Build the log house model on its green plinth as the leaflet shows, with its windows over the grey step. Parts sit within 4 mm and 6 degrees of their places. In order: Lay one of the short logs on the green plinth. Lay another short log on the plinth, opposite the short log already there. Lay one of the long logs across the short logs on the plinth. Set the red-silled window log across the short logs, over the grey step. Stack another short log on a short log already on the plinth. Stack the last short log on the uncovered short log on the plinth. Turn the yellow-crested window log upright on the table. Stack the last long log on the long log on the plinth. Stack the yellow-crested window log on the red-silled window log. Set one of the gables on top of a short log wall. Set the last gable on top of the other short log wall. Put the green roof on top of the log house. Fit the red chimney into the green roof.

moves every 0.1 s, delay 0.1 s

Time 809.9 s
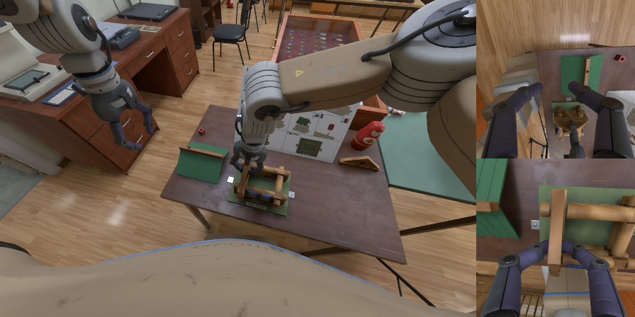C557 R507612315494600501597507476009t500488645i500513646e558518300 L440575319500600500525500597036t500526646i500474646e397489289 E505557

hold
Rt500505498i500491496
Rt500499500i500499500
Rt500498500i500502500
Rt500496500i500504500
Rt500493500i500507500
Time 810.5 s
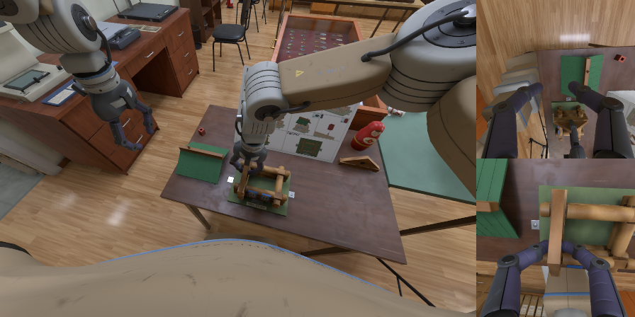C557 R507612315494600502597507476012t500486645i500514646e558518300 L440575319500600500525500597036t500526646i500474646e397489289 E505557

Rt500493500i500507500
Rt500495501
Ri500502500
hold
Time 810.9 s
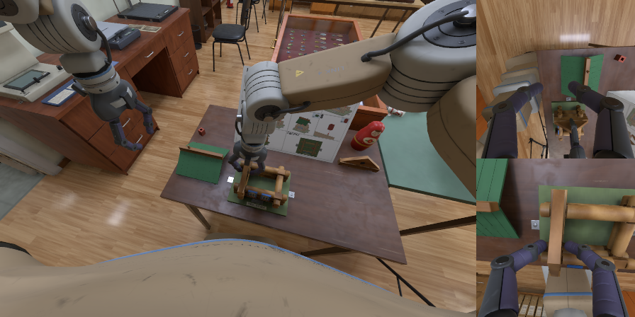C557 R507612315494600502597507476026t500478645i500521646e558518300 L440575319500600500525500597036t500526646i500474646e397489289 E505557

hold
R501491498t500490500i500510500
R502480499
R508464502500504501500
R517454505499509502500
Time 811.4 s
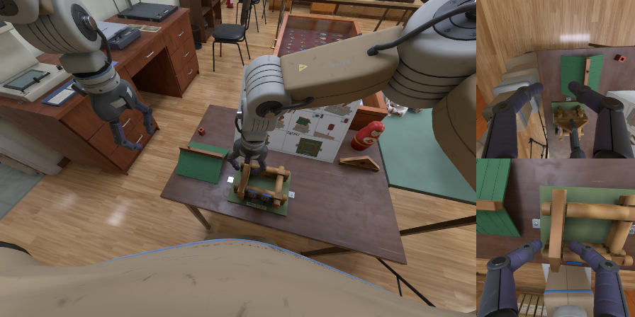C557 R507609315493600502597507476042t500470646i500528646e559515299 L440575319500600500525500597036t500526646i500474646e397489289 E505557

R535462510498517502500
R553476514497524502500
R562490515496525502500
R565498513496524501500
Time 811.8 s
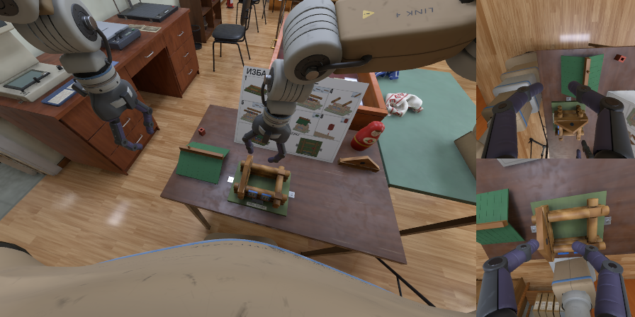C557 R521593320491600502588509453047t500468646i500532646e575507298 L440575319500600500525500597036t500526646i500474646e397489289 E505557

R566503511497523499500e545504491
R565506510497522498500e539503489
R565507509497522498500
R565507508498522498500
